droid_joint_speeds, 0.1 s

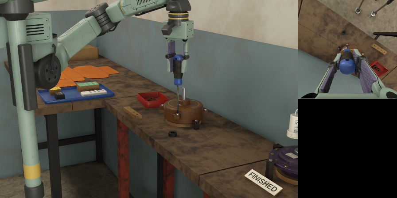R joints -20 109 68 104 67 106 80, 586 -260 1017, 2 0 -100, -17 99 0, 31. Torso joints 604. Base. Camera -400 -1068 1282, 69 66 -28, 69 -72 0

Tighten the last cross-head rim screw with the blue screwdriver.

[0.02, -0.11, -0.08, 0.00, 0.07, 0.06, 2.15, 0.82, -0.002, 0.000, 0.000, 0.00]
